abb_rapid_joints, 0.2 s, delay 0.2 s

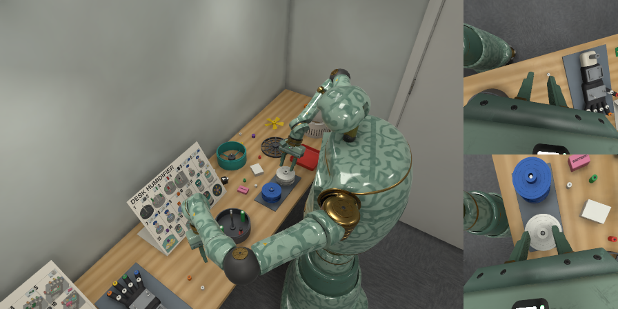R joints 93 85 -129 140 -133 49 -23, 273 -260 109, 15 36 -92, 94 -33 2, 45. L joints 104 51 -111 100 132 -117 39, 434 334 214, -23 25 -94, 74 67 1, 28. Torso joints 376. Base. Camera 132 837 1251, 26 -67 -69, -95 -30 -6
T_ROB_R: MoveAbsJ [93.0,84.8,-128.7,139.8,-133.5,49.0,-22.9], vmax, fine, tool0;
T_ROB_R: g_MoveTo 44.6;
T_ROB_L: MoveAbsJ [104.3,50.8,-110.8,99.6,132.4,-117.3,39.2], vmax, fine, tool0;
T_ROB_L: g_MoveTo 28.4;
Set_torso [376.4];
Set_base [0.0,0.0,0.0];

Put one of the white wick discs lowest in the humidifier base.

T_ROB_R: MoveAbsJ [91.8,83.9,-129.1,138.6,-134.5,47.5,-21.7], vmax, fine, tool0;
T_ROB_L: MoveAbsJ [104.3,50.8,-110.8,99.6,132.4,-117.3,39.1], vmax, fine, tool0;
